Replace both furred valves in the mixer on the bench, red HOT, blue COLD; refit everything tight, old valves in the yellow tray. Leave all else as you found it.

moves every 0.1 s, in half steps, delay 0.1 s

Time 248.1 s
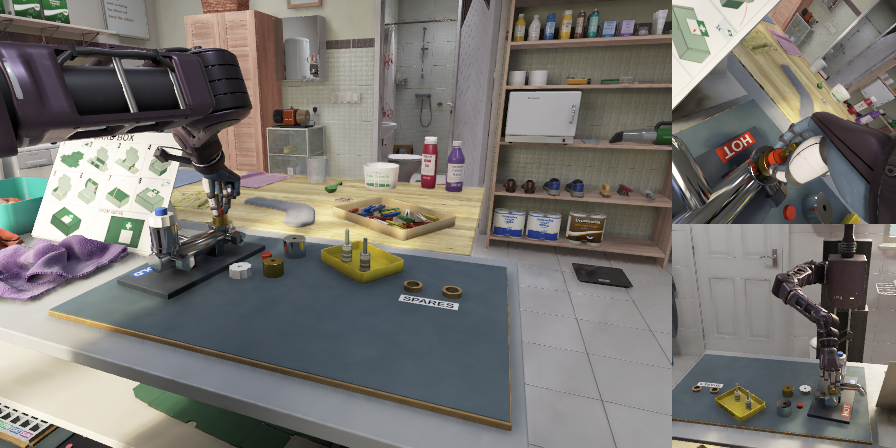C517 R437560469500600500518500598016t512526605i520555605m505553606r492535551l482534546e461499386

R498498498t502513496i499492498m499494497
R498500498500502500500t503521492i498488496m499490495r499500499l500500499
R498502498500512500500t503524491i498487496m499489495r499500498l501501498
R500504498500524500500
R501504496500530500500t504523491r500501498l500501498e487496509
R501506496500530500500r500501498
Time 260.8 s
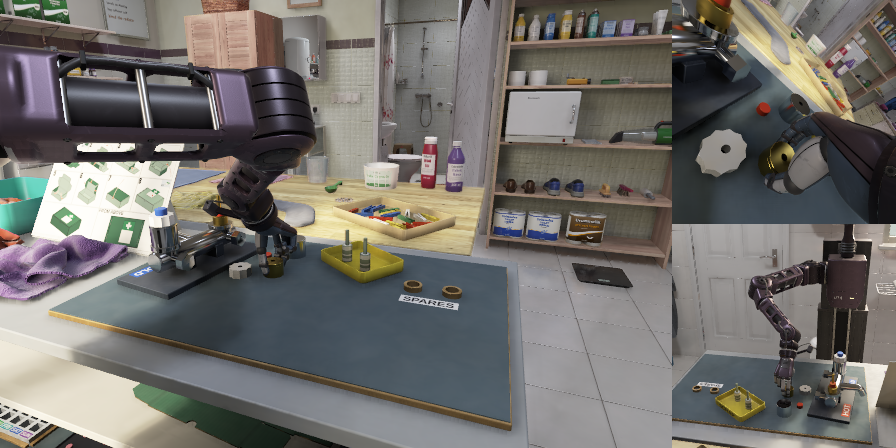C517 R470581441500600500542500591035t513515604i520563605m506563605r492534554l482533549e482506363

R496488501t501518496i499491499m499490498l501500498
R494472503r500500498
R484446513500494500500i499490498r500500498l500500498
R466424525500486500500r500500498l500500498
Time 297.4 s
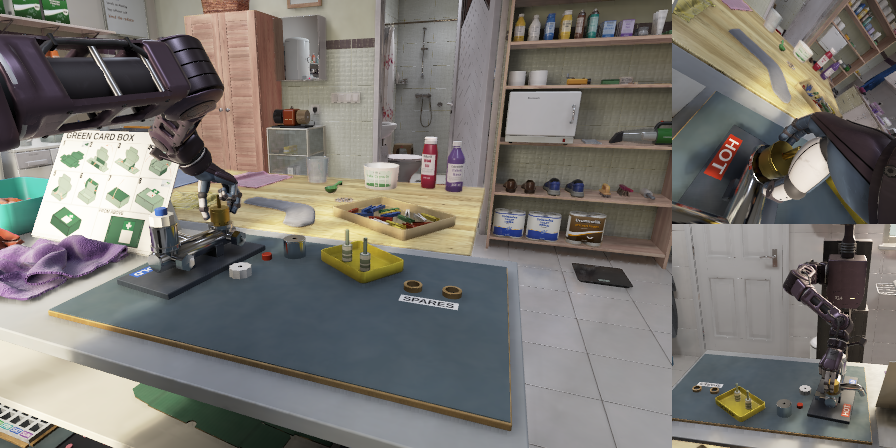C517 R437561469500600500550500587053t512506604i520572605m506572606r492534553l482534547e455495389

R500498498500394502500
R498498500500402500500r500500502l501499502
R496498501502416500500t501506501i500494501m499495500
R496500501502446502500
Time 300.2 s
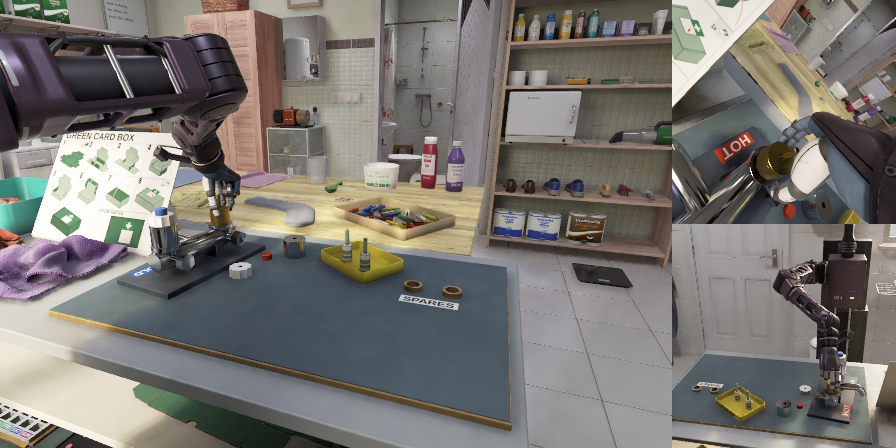C517 R438558469500600500520500598057t505504603i520573605m505576605r492534551l482533547e460493386

R504452499m500499500
R520468498500502500500t503500500
R546498495500506500500r499500502l500500501
R570524495500510500500
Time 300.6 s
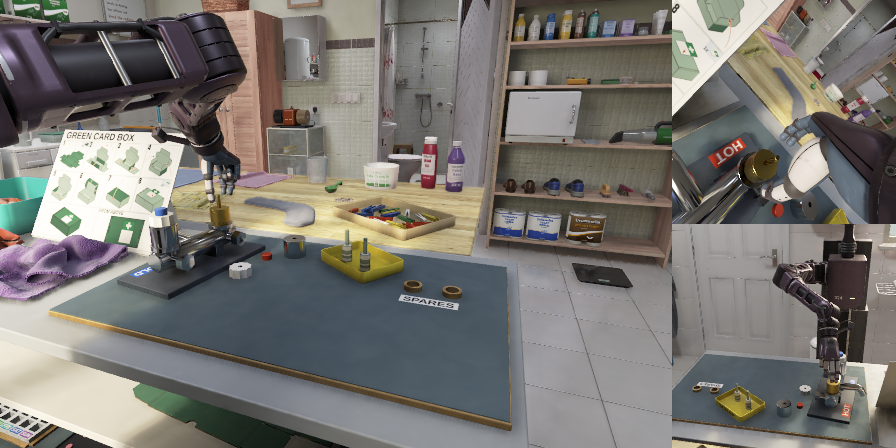C517 R440550469500600500522500598059t512504604i520575605m505575605r492534553l482533549e461490385

R586544494500514500500
R594554492500518500500r500500501e522534490
R597558494500518500500r500500501e518536488
R595558494500518500500
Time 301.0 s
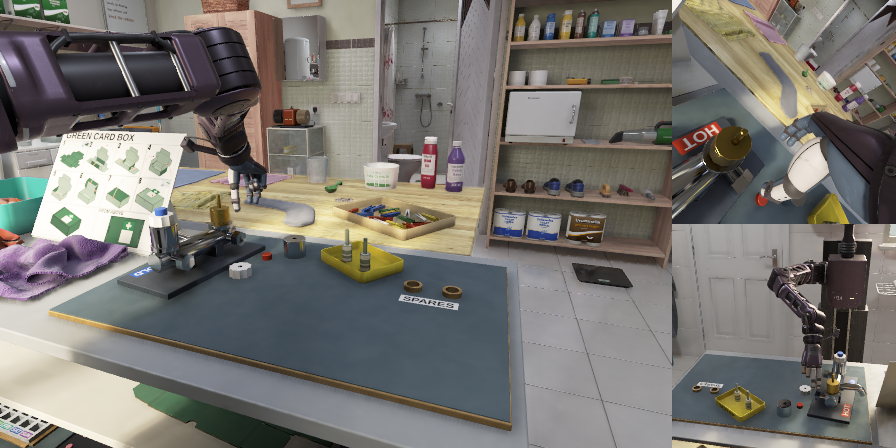C517 R457559468500600500531500595059t512504604i520575605m505575605r491533555l482533550e466496382

R588556493500516498500
R578548493500516498500
R560534495502510498500
R542522496502506500500
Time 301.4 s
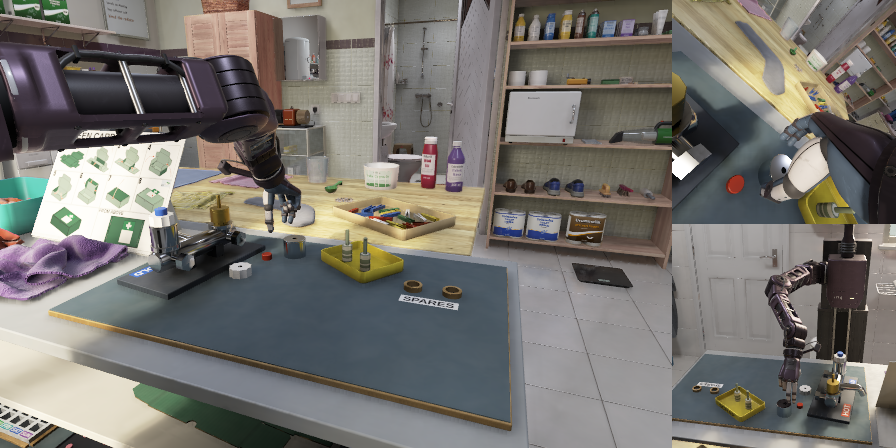C517 R473569467500600499541501591059t512504604i520575605m505575605r491533555l482533550e467504381

R524510497
R510504498
hold
hold
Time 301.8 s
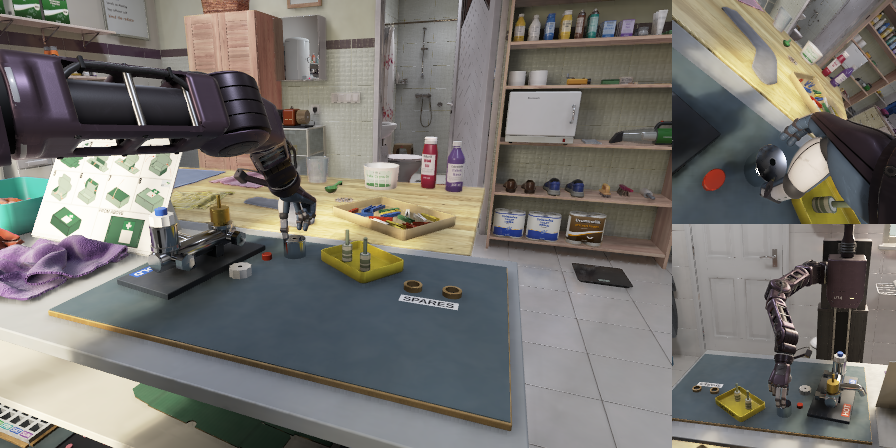C517 R478571466500600500542500591059t512504604i520575605m505575605r491533555l482533550e467506381

R496500499
R496510499
R496524499t500506500i500495500m500495500
R498532500
R498532500t500506500i500495500m500495500
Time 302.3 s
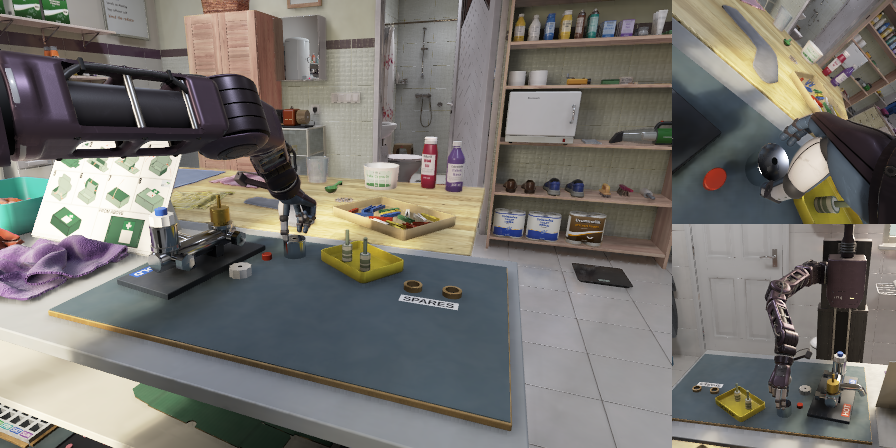C517 R478575466500600500542500591053t512506604i520572605m505573605r491533555l482533550e466509381

R498520498t500505500i500495500m500495500
Rt500500501i500495500m500495500
Rt500499500i500495500m500495500
Rt501505500i500499500m500499500
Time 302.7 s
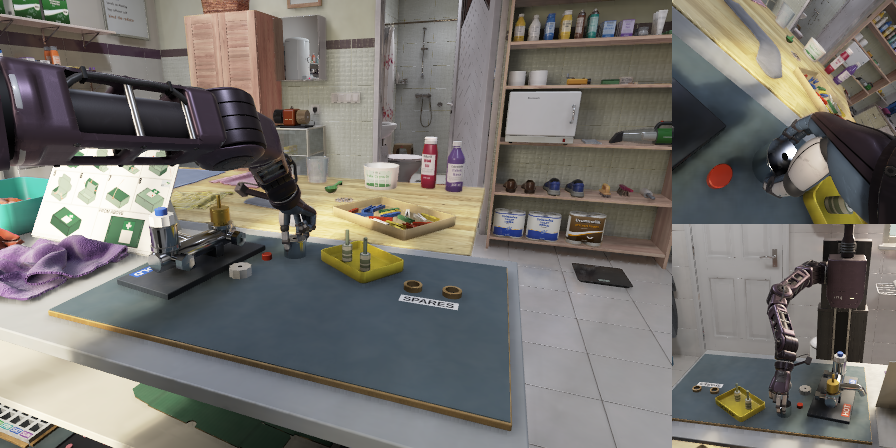C517 R478578467500600500542500591046t512509605i520567605m505568605r491533555l482533550e466511382

Rt501513499i500498500m500499500r500501498l501500499
Rt501517498i499496499m500497499r500500497l501500498
Rt501515498m500495499
R498490500i499492499m500492498r500500498l501500498
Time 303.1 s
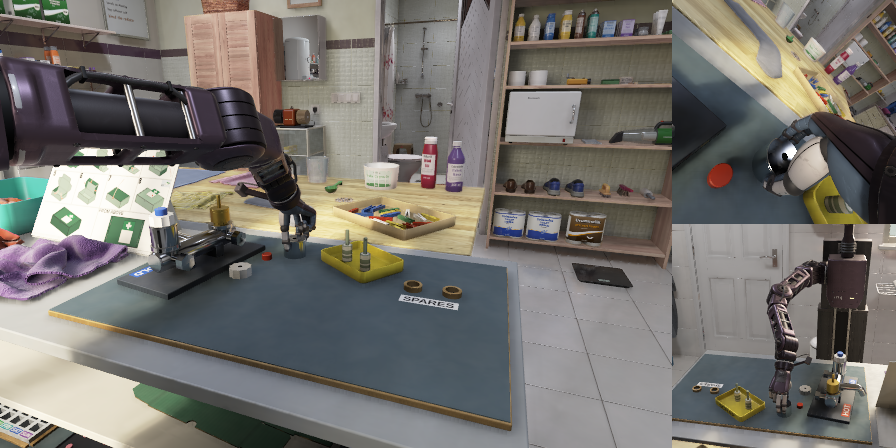C517 R478578466500600500542500591044t513512604i520568605m505568605r492534553l482533548e466511382

R496472501r500500498l501500498
R486446501500498500500r500500498e509458494
R469420500500492500500t500514498r500500498l500500498
R451406499500488498500
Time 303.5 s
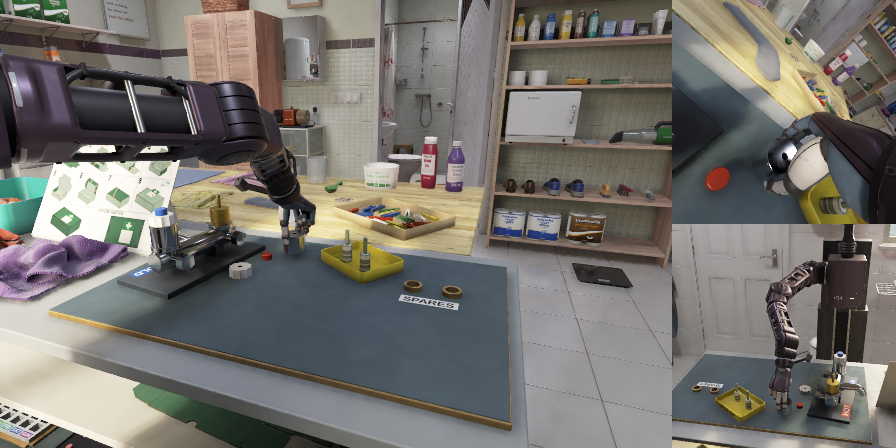C517 R477572467500600500541500591043t513512604i520567605m505568605r492533551l483533546e467504381

R435402502500486500500r500500498l500500498
R423406502500484500500
R415410504500482500500e491446504
R409416503500482500500e483446507
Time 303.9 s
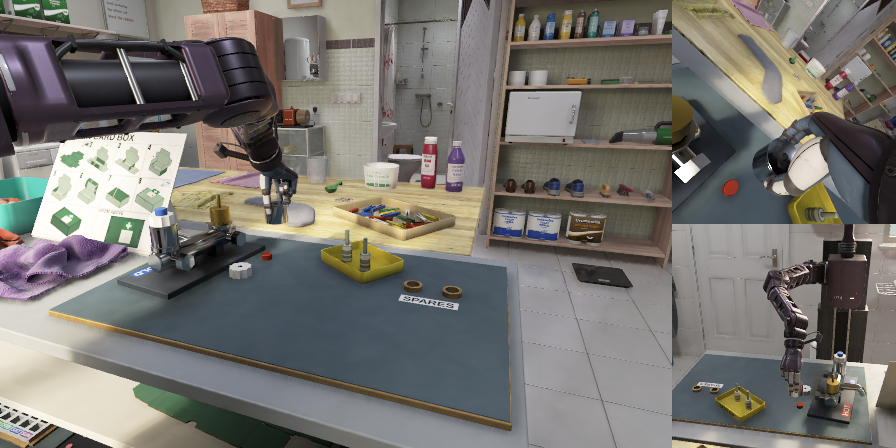C517 R467556467500600500534500594043t512512604i520567605m505568605r492533549l482533544e468496380

R403422504500482500500e476450511
R401434504500484500500e470460516
R407452503498486500500e468470516
R423478502498490500500
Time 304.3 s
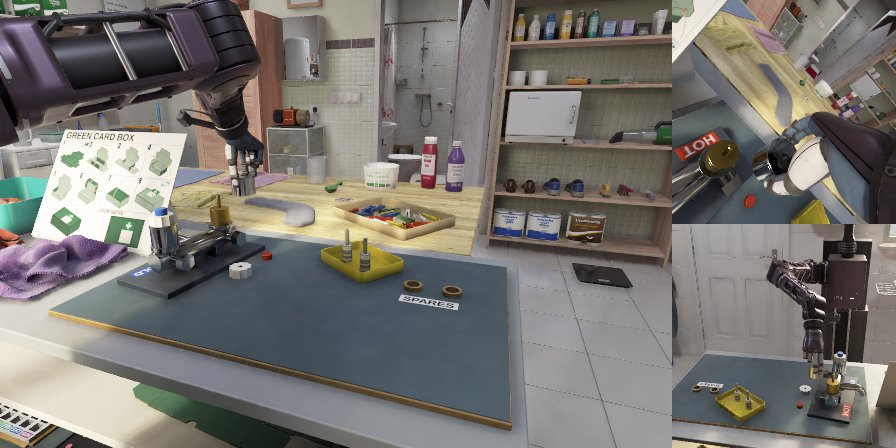C517 R447541468500600500522500598043t512512604i520567605m505568605r492533549l482533544e463485382

R445508502500492500500
R467530500
R486540499
R494540499
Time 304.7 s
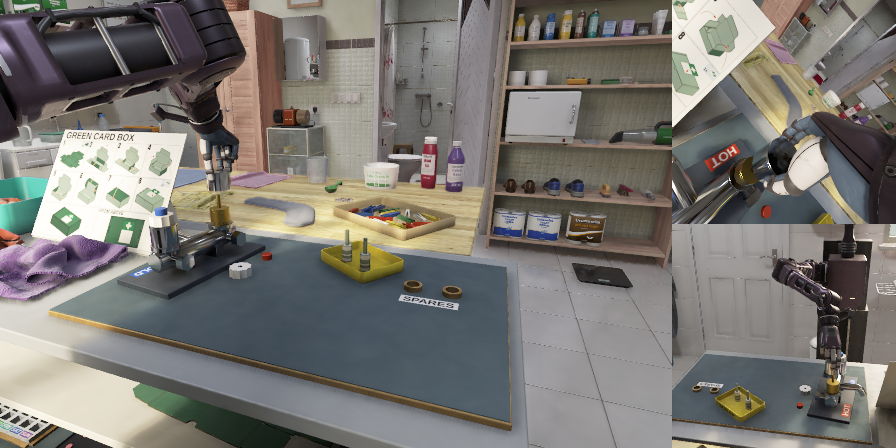C517 R437543469500600500517500599043t512512604i520567605m505568605r492533549l482533544e460486385

R498536498
R498526498
hold
hold
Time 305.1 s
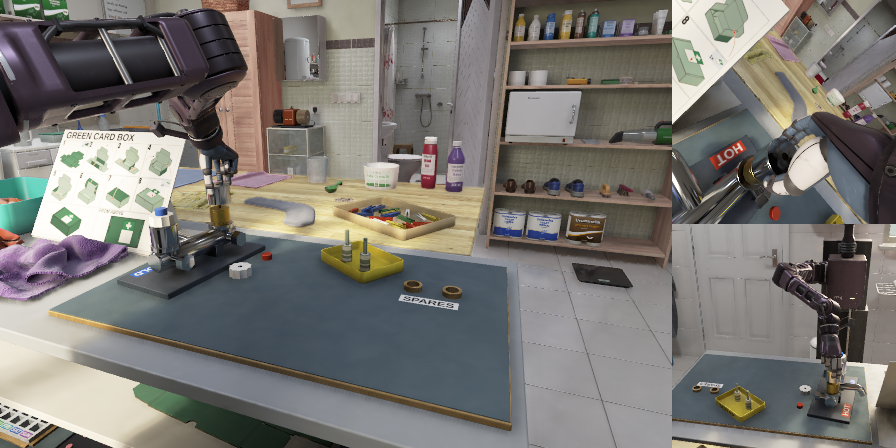C517 R437549469500600500517500599043t512512604i520567605m505568605r492533549l482533544e460489385

hold
R498506498
R498516498
R498522498
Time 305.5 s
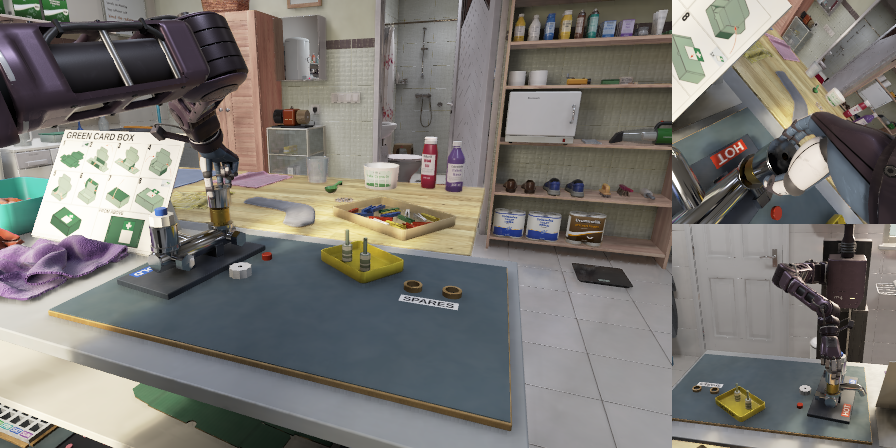C517 R437550469500600500517500599043t512512604i520567605m505568605r492533549l482533544e460490385

R498518498
R498514498
R498510498
R498510498
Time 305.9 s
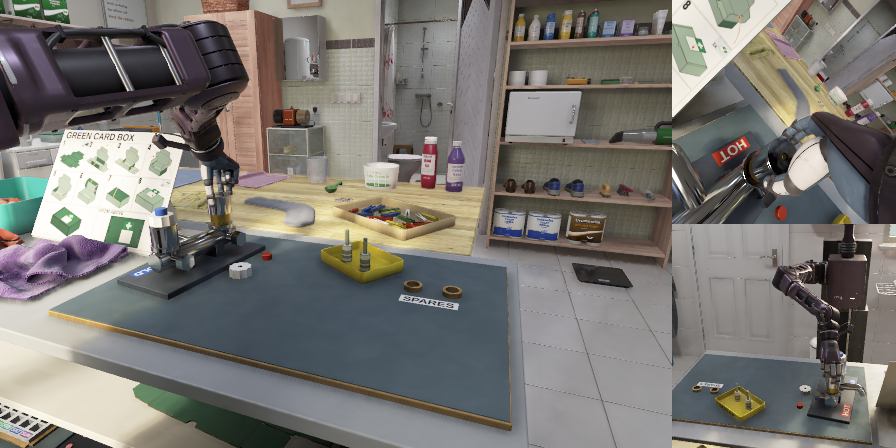C517 R437554469500600500517500599043t512512604i520567605m505568605r492533549l482533544e460492386

R498510498
hold
hold
hold
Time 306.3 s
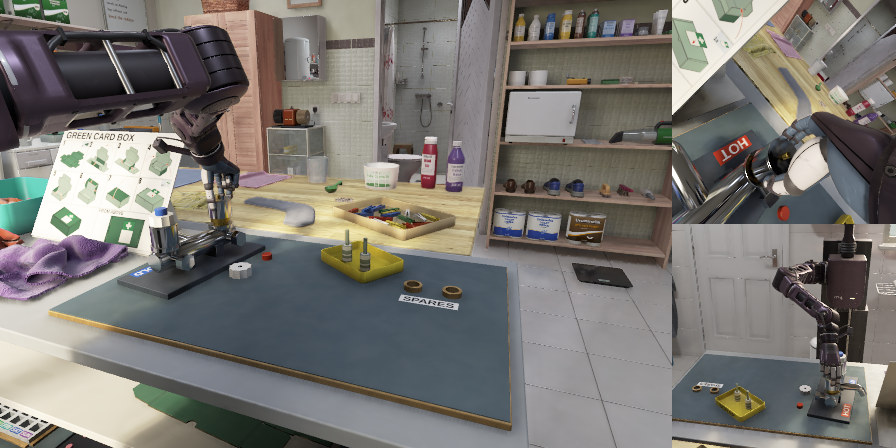C517 R437556469500600500517500599043t512512604i520567605m505568605r492533549l482533544e460493386

R498508498m500493499r500501499l500501499
R498518498t500511499i500494500m500495500e495506505
R498524498t500504500i500498500m500498500r499500500l501500500
R496518501t500499500i500501500m500501500r500499501l500499501
R496510499t500497500i500503500m500503500
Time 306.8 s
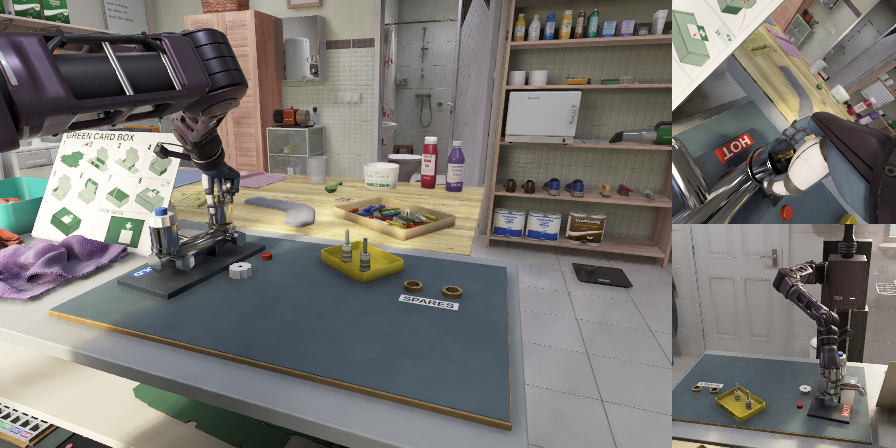C517 R437559469500600500517500599045t512511605i520568605m505568605r492534548l482533543e459495387

Rt500495500i500505500m500505500
R498502498t501493500i500506500m500507500r500500503l500500501
Rt500495500m500504500l500501503
Rr500501504l500500503
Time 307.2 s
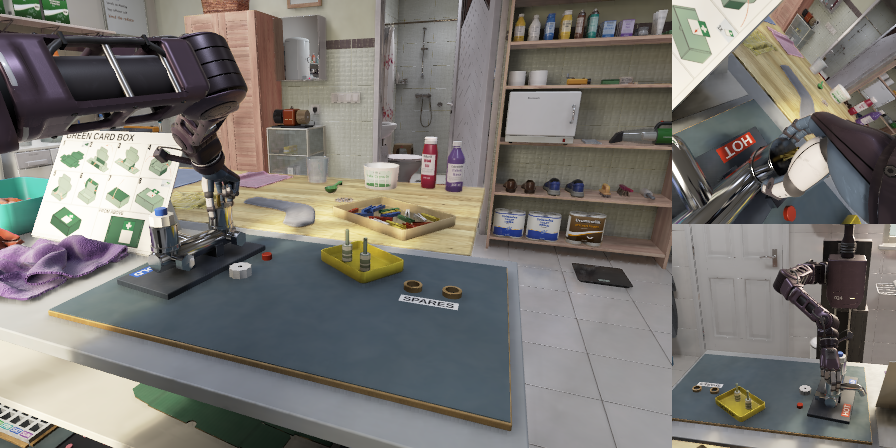C517 R437560469500600500517500599054t512506605i520573605m505573605r492533549l482533544e459495387

R498488498r500501503
R498472498r500501503l500500501
R498452498t500502500i500499500m500499500l501500503
R498436498t501509500i499496500m500496499l501500502
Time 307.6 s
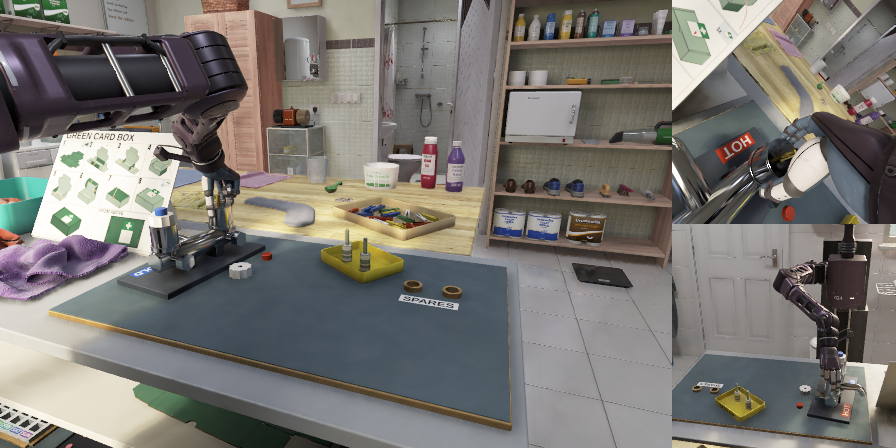C517 R437557469500600500517500599059t512503605i520575605m505575605r492534554l482533548e460493386

R502432489t500503500i500498500m500498500r500500501
R513436473t500509500i500494500m500495500r500500499l500500499e523454473
R527458450t500498500i500501500m500500501r500500501l500500501
R539492427i500501500m500501500
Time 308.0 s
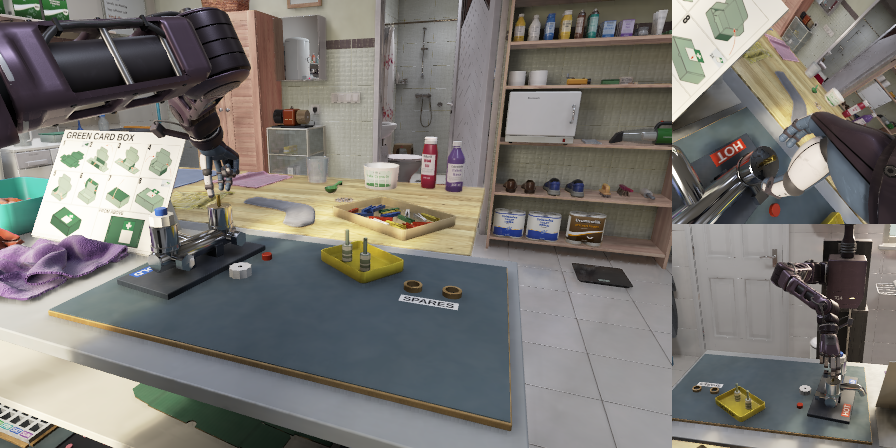C517 R439545466500600500517500599047t513511605i520570605m505571605r492534555l482533549e464485381

R545532414
R543562416
R537584426
R531598437
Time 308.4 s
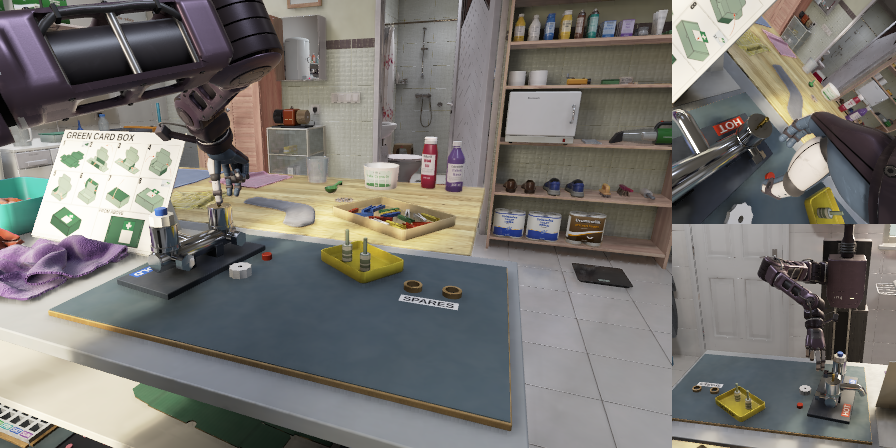C517 R447550452500600501517499598053t513507605i520572605m505573605r492534556l482533550e474486372

R523600451e528548474
R517594462
R510576476
R505556485
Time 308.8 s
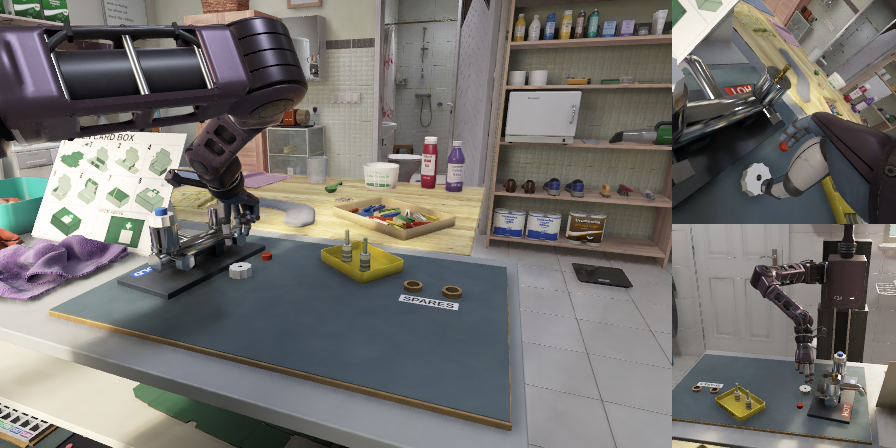C517 R452571442500600500517500599053t513507605i520572605m505573605r492534556l482533550e480498367

R502532491
hold
hold
R498498500
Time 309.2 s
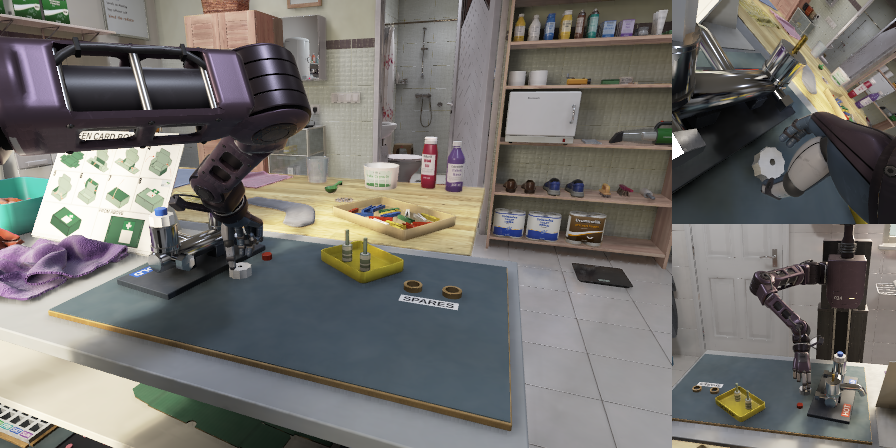C517 R453577440500600500517500599053t513507605i520572605m505573605r492534556l482533550e481501366

hold
R498500500
R500508500
R502518500t500504500i500495500m500495500
R502524498
